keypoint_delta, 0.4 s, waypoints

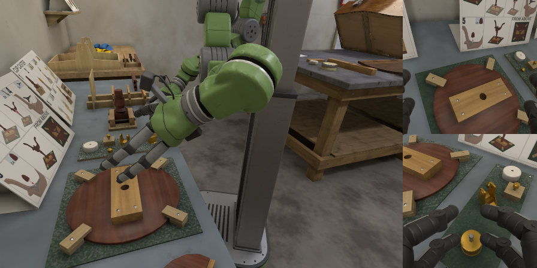R -169 369 812, -52 58 -63, -77 0 64, 23, tips 18 -20 147, 18 19 146, -18 19 146, -18 -19 146. L -125 232 389, -78 58 25, 15 -21 97, 126, tips 18 74 147, 18 -74 147, -18 -74 147, -18 74 147. Base. Camera 484, 2 48 88, 100 -4 0

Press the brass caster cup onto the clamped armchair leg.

R499503499497501504504501498i500499500m500499500r500501500 L500500500501500500500500500 B500500500
